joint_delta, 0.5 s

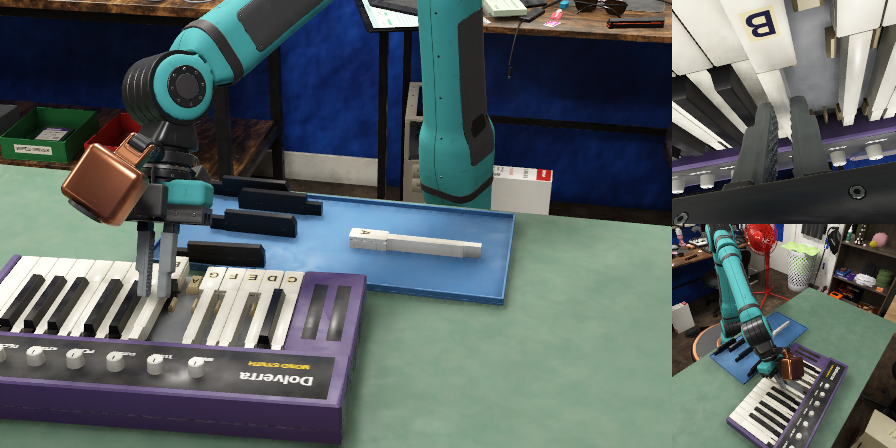R joints 20 3 105 24 47 -46, 750 -182 63, 52 12 -85, -23 97 0, 11. Camera 1556 345 660, -82 -31 -48, -35 94 -1

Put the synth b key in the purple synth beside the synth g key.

R500503505503494496489
